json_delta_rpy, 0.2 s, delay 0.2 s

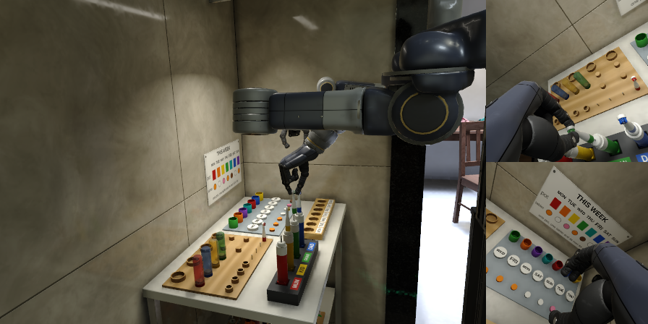R 441 -419 304, 0 0 -100, 100 -1 0, 50, tips 15 15 124, 23 79 125, 7 79 125, -10 40 66, -21 39 60. L 371 -72 239, 2 0 -100, -98 -19 -2, 0, tips 16 -37 124, 16 -56 126, 7 -45 63, -10 -43 56, -22 -42 50. Base. Camera 154 843 545, 36 -90 -23, -93 -36 -6

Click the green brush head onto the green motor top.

{"left": {"position": {"x": -0.1, "y": 0.8, "z": -6.8}, "rotation": {"roll": 0.0, "pitch": 0.2, "yaw": -3.4}}}
